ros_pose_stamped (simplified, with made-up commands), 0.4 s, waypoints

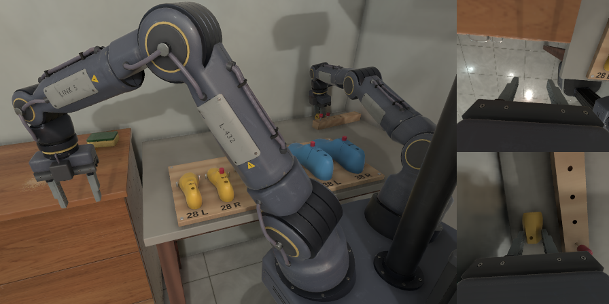R 679 -453 20, 6 -22 -97, -98 17 -10, 35. L 376 560 130, 0 0 -100, -18 -98 0, 60. Base. Camera -195 458 499, 79 -38 -49, -45 -89 -3
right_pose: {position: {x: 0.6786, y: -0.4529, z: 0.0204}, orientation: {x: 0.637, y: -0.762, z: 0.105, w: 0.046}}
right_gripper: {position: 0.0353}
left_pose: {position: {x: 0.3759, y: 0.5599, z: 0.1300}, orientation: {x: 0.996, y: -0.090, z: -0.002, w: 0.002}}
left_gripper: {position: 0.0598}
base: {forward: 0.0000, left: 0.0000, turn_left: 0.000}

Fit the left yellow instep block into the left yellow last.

right_pose: {position: {x: 0.6751, y: -0.4439, z: 0.0523}, orientation: {x: 0.643, y: -0.757, z: 0.108, w: 0.044}}
right_gripper: {position: 0.0000}
base: {forward: 0.0001, left: -0.0001, turn_left: 0.000}
